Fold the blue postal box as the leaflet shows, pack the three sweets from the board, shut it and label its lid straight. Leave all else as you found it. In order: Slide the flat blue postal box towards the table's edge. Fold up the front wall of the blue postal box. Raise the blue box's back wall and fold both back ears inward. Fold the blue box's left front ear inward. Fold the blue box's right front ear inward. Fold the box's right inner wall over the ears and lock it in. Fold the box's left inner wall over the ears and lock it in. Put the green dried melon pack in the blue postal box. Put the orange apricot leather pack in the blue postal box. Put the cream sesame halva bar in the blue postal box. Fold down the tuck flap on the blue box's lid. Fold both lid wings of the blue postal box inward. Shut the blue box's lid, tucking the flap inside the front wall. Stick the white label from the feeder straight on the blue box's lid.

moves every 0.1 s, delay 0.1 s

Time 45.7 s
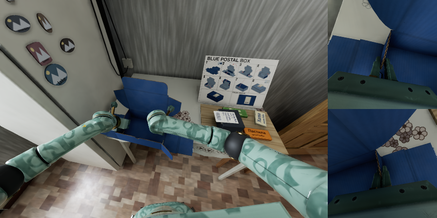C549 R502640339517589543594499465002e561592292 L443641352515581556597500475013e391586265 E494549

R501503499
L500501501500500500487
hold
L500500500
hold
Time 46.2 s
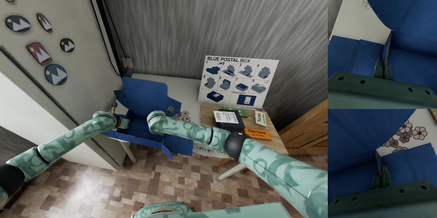C549 R502640339517588544594499465002e561592292 L443641352514581556597500475002e391586265 E494549

hold
R504503502499497499500 L502502499501498500500
R508503505499495499500 L504504498501495500500
R511503508499495499500 L507505497501494500500
R510503508499496499500 L507505497501495500500
R508503506499497499500 L505505498501497500500
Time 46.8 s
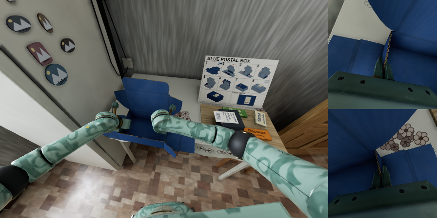C549 R505640342514588545596499472002e565591293 L445641351511581557598500482003e393588265 E494549

hold
hold
R500500500500500500500
hold
hold
hold
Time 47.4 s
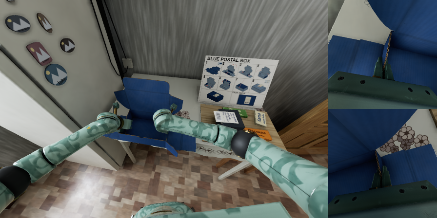C549 R506640342513588545597499474002e566591293 L446641351510581557599500483003e394589265 E494549

R500500501500500500528
hold
hold
hold
R500500500500500500505
R492500496500499499500
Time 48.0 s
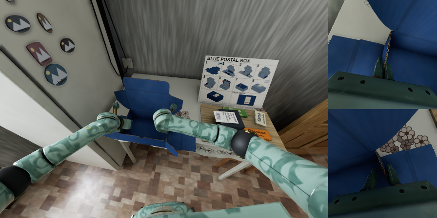C549 R506640342513588545597499474030e566591293 L446641351510581557599500483003e394589265 E494549

R481499492502496500514
R473498493503494500500
R472498499503495500506
R472498507
R473498514e474490508
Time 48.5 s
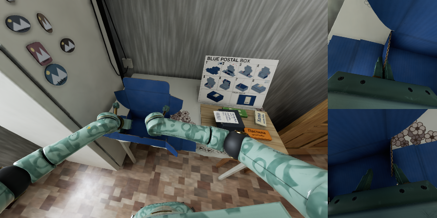C549 R496640340510587549598500481056e559591293 L446641351510581557599500483003e394589265 E494549

R479499521
R486499526
R492499520500499501500
hold
R503490494
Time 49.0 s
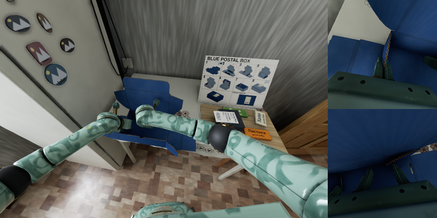C549 R486639351509587549598500481055e547586297 L446641351510581557599500483003e394589265 E494549

R508479482
R510470479e516503499
R510465483e513500501
R512472483498490498500
R515486478496477496500
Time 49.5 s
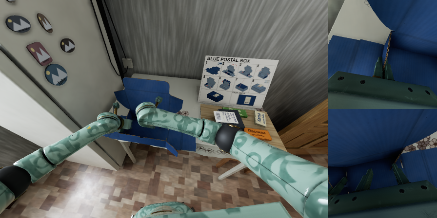C549 R489627343508587549598501482055e553587297 L446641351510581557599500483002e394589265 E494549

R518494474495470496500
R518495472495468496500
R518495471494467496500
R519495470494467496500
R519495470494467496500
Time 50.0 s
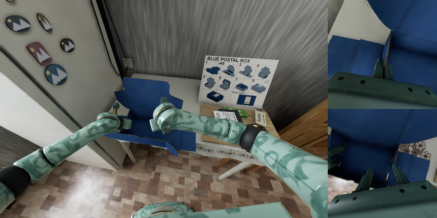C549 R498622329489591541594495535055e573586296 L446641351510581557599500483002e394589265 E494549

R517496470494467495500
R515497464495467495500
R514499455495468496500
R511501447494470496500
R508504443494471496500
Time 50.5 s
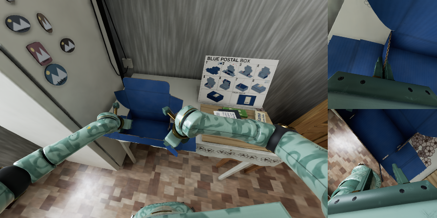C549 R506620310477595521555495583055e590582293 L446641351510581557599500483002e394589265 E494549

R505515449495475497500
R504529461496481498500
R503542478498489498500
R501551494499496499500
R502539514
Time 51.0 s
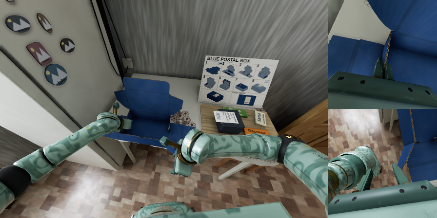C549 R509632287476597505519500598055e593588285 L446641351510581557599500483002e394589265 E494549

R505515533
R507502543
R506499545
R497499541
R484499536
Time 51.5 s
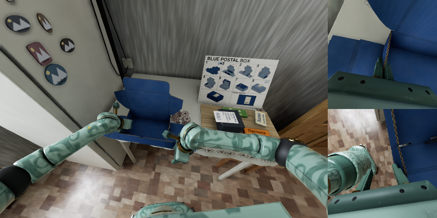C549 R512642304476597504518500598055e595587285 L446641351510581557599500483003e394589265 E494549

R471499525
R463499514
R460499508
R460499507501500500479
R471499504
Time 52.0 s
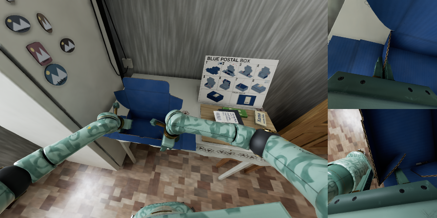C549 R496642316477597504518500598055e578588293 L446641351510581558599500484003e394589265 E494549

R486499499500500501460
R496500496
R497500496
hold
R499500499500500500536
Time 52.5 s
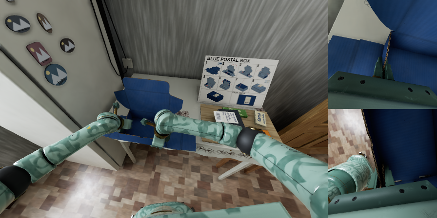C549 R488642316476597504518500598014e570588295 L446641351510581557599500483003e394589265 E494549

R503500499
R507500498
R514500500
R521500502
R525500504
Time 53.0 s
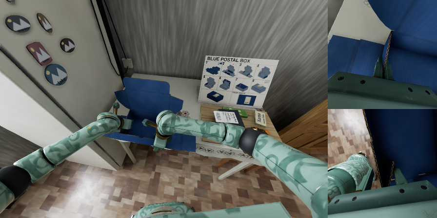C549 R491642316476597504518500598050e573588294 L446641351510581557598500483003e394589265 E494549

R526500506
R529500503
R533501498
R524500497
R509500499
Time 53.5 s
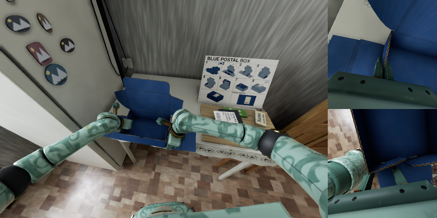C549 R507642317476597504518500598050e588586290 L446641351510581557598500483003e394589265 E494549

R501500500
hold
R500500500
hold
hold
R499501501
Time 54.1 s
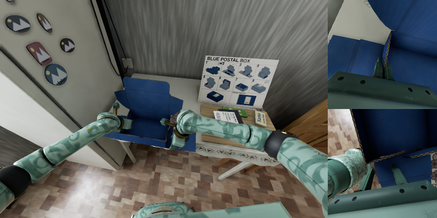C549 R509642316476597504518500598050e590585290 L446641351510581557599500483003e394589265 E494549

hold
hold
R502499491505510507486
R505498482510521513473e528516464
R507497479512524515500
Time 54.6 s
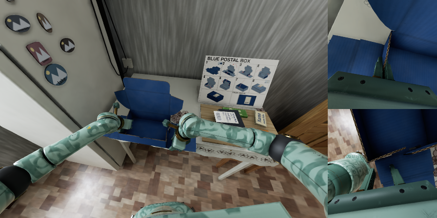C549 R510642314471595512529497596027e592587287 L446641351510581557599500483003e394589264 E494549

R507497481512524515487
R507498483511525516500
R509501484511525516497
R515507489512524515500
R521513493512525515495
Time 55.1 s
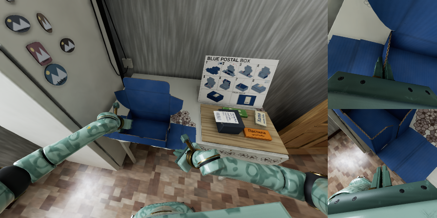C549 R514641304460578548571493570004e605595261 L446641351510581557599500483003e394589265 E494549

R526521499512525515500
R529527504512523515500
R525527510510519512500e495506467
R517523517507514508500
R507516524504508504500
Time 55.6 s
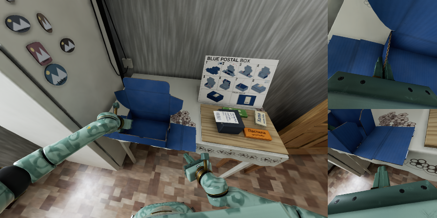C549 R527653306468555577593503536000e607599236 L446641351510581557599500483002e394589265 E494549

R501508526
R501491517499499500500
R502475506497498501510
R503468502496498501500e518485513
R503467503495499500531e516485516
